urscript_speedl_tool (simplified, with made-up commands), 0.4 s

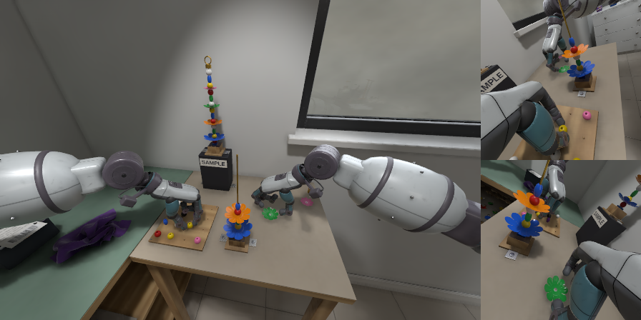R 113 445 414, 0 100 1, -90 0 44, 34, tips 24 21 139, 23 96 140, 9 55 93. L -166 439 353, 7 99 -12, -86 0 -50, 4, tips 22 -40 153, 24 -73 154, 9 -55 79. Base. Head 10 30. Camera 1270, 0 50 87, 100 0 0

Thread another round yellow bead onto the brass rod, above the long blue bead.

right: speedl(in_tool([0.000, 0.000, 0.000, 0.00, 0.00, 0.00]), a=5)
right: rq_move(181)
right: set_thumb([0.000, 0.000, 0.000])
right: set_index([0.000, 0.000, 0.000])
right: set_middle([0.000, 0.000, 0.000])
left: speedl(in_tool([0.032, -0.014, -0.124, -0.01, 0.00, 0.06]), a=5)
left: rq_move(255)
left: set_thumb([0.000, 0.000, 0.000])
left: set_index([0.000, 0.000, 0.000])
left: set_middle([0.000, 0.000, 0.000])
set_base([0.000, 0.000, 0.000])
set_head([0.00, 0.00])
